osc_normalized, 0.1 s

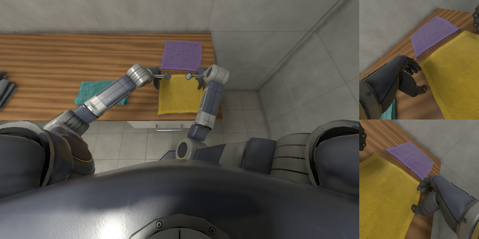R 541 -106 885, 4 8 -100, 100 6 4, 47, tips 15 16 124, 21 77 125, 4 78 125, -12 78 121, -28 80 109. L 542 118 885, 4 -7 -100, -100 5 -5, 47, tips 15 -16 124, 21 -78 125, 4 -78 125, -12 -78 121, -27 -80 109. Base. Head 0 69. Camera 96 -1 1475, 36 0 -93, 0 -100 0

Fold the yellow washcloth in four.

[-0.007, 0.002, 0.004, 0.000, 0.000, 0.000, 0.02, 0.000, 0.000, 0.000, 0.000, 0.000, 0.000, 0.000, 0.000, 0.000, 0.000, 0.000, 0.000, 0.000, 0.000, 0.000, -0.007, 0.002, 0.004, 0.000, 0.000, 0.000, 0.02, 0.000, 0.000, 0.000, 0.000, 0.000, 0.000, 0.000, 0.000, 0.000, 0.000, 0.000, 0.000, 0.000, 0.000, 0.000, -0.004, 0.001, 0.001, 0.000, 0.000]
